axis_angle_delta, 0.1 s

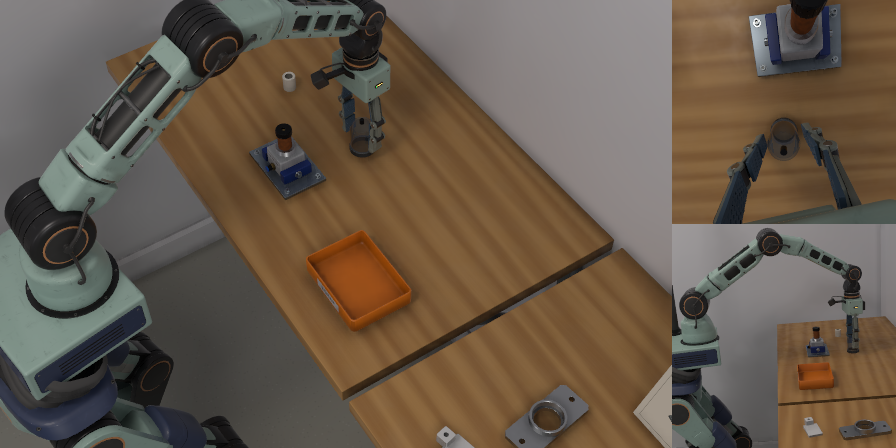R 643 -9 48, -1 0 -100, 1 100 0, 62. Camera -272 -1069 1499, 39 49 -78, 76 -65 -3

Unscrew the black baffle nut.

position: 0.0 0.0 2.1; rotation: 0.00 0.00 -1.00 6.0
